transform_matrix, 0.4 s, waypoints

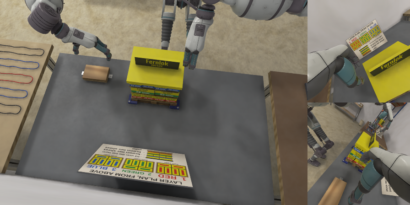R 524 -454 247, 0 0 -100, 7 100 1, 119, tips 21 -21 148, 30 136 150, 6 137 151. L 579 -16 340, 2 -1 -100, -99 11 -2, 40, tips 21 -27 153, 29 -88 155, 6 -88 154. Camera 1075 -135 1037, -38 -2 -93, -6 100 1
right matrix: -0.998 0.069 0.004 0.524 0.069 0.998 0.005 -0.454 -0.004 0.005 -1.000 0.247; gripper: 0.119; thumb: 0.021 -0.021 0.148; index: 0.030 0.136 0.150; middle: 0.006 0.137 0.151
left matrix: -0.110 -0.994 0.017 0.579 -0.994 0.109 -0.014 -0.016 0.012 -0.019 -1.000 0.340; gripper: 0.040; thumb: 0.021 -0.027 0.153; index: 0.029 -0.088 0.155; middle: 0.006 -0.088 0.154

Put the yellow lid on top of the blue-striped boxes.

right matrix: -0.998 0.069 0.003 0.523 0.069 0.998 0.003 -0.454 -0.003 0.003 -1.000 0.247; index: 0.030 0.136 0.149; middle: 0.006 0.136 0.151
left matrix: -0.110 -0.994 0.005 0.584 -0.994 0.110 -0.002 0.069 0.002 -0.005 -1.000 0.341; gripper: 0.041; index: 0.030 -0.088 0.154; middle: 0.006 -0.088 0.155
